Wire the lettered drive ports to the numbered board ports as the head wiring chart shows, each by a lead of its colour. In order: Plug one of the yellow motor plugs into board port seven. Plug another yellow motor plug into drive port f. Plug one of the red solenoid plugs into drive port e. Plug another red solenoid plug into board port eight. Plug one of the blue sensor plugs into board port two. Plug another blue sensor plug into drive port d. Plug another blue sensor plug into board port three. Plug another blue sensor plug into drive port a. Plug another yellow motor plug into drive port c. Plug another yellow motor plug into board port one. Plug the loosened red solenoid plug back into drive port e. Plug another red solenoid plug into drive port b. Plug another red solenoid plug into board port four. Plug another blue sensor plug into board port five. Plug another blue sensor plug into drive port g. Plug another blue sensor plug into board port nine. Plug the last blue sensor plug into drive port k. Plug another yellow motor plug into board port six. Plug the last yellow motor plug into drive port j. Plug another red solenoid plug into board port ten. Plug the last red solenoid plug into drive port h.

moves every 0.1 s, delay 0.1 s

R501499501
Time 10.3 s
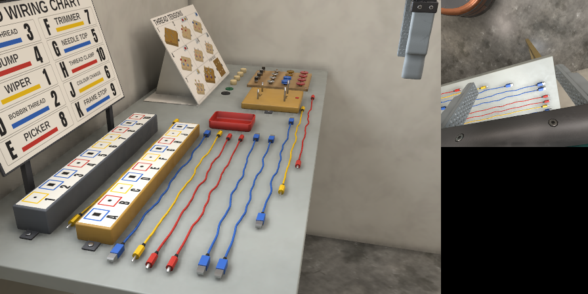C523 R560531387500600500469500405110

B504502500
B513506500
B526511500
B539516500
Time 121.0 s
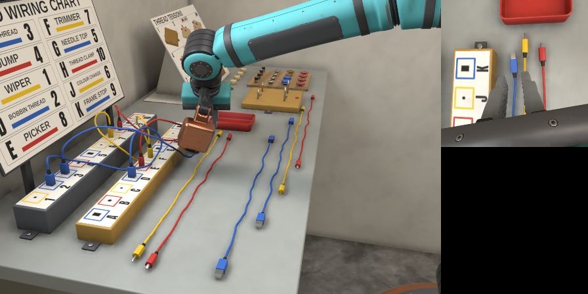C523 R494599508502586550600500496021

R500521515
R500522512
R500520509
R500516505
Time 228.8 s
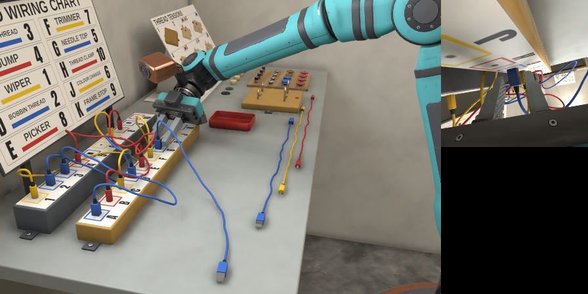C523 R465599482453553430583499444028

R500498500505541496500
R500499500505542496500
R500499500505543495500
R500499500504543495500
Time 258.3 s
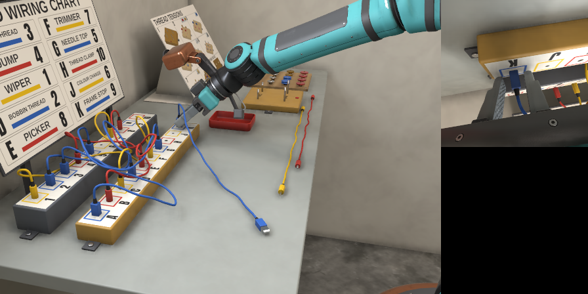C523 R474600518428568512482499402028

hold
hold
hold
hold
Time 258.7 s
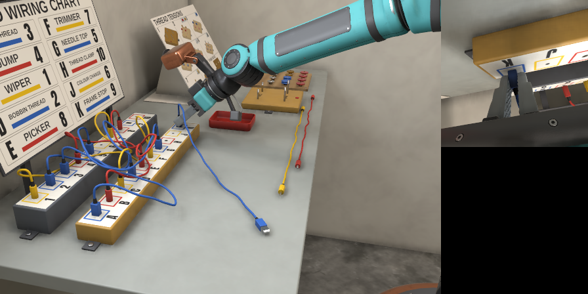C523 R474600518430569519474500403011

hold
R501496500
R501493500
R501489500
R501484499
R501482499
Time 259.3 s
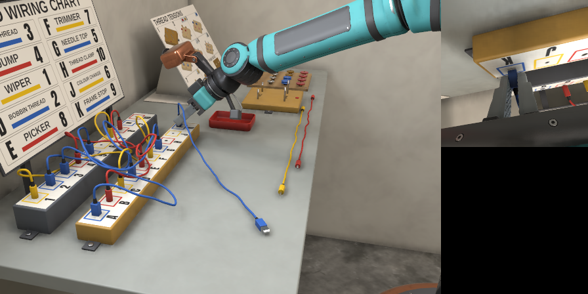C523 R474598518430569518475500403011

R500481499
R497480499
R493474499500499501500
R482466498500497501500
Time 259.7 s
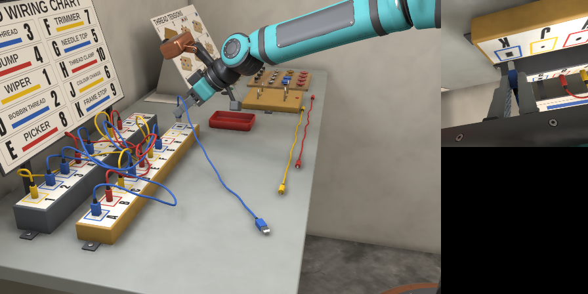C523 R473591518430568519475500403011

R469464496500496500500
R451474493499496500500
R439490490499497500500
R439507489499499501500
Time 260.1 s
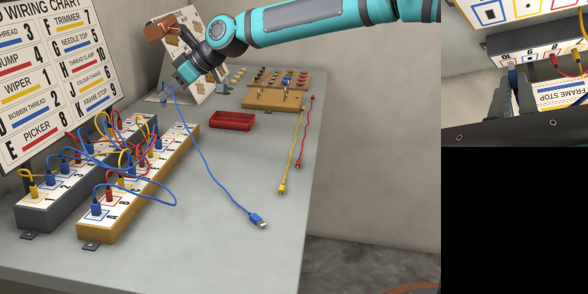C523 R459582516429569515479500402011

R447518490500502501500
R462520493500504501500
R474518496500504501500
R486511498500503500500
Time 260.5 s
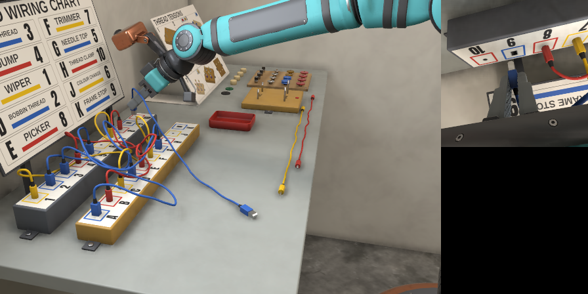C523 R443589514429569517476499403011

hold
hold
R501499499
hold
hold
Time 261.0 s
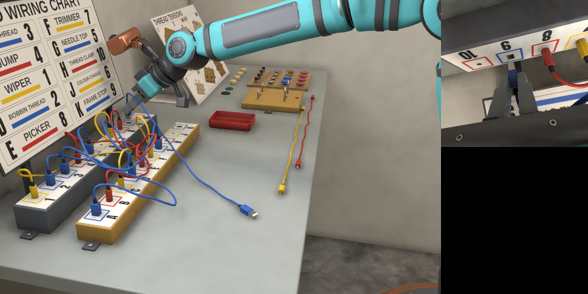C523 R442590514430569518474500403011

R501501499
R501504499
R501506499
R501506499
R501507499
